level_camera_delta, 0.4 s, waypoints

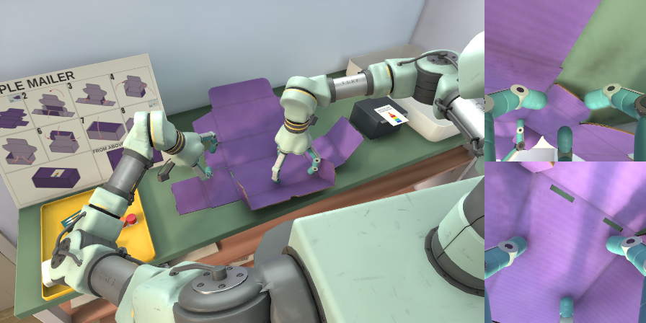R 134 649 594, 0 100 0, 34 0 -94, 100, tips 0 -57 146, 51 30 145, -49 31 145. L -96 631 603, 40 82 41, -90 29 32, 45, tips 0 31 133, 26 -15 133, -26 -16 133. Base. Camera 665, 0 73 69, 100 0 0

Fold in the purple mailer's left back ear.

R501515500500500500485t500500500i496497502m503496501 L499515513500501500499t500500500i499499500m500501500 B500500500
